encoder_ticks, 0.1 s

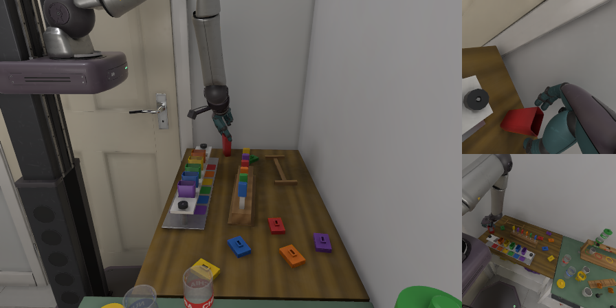R joints 3 71 18 102 -81 -25 -31, 470 215 86, 39 11 -91, -27 96 0, 58, tips 15 10 124, 24 83 126, 6 83 126, -10 40 66, -21 39 59. Torso joints 946. Camera 438 -843 493, 4 91 -42, 100 -4 1
2083,2858,2253,3212,1131,1764,1699,58,15,10,124,24,83,126,6,83,126,-10,40,66,-21,39,59,946

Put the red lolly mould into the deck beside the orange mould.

2081,2871,2251,3204,1140,1762,1687,51,15,16,124,24,78,126,6,77,126,-10,40,65,-21,39,59,946
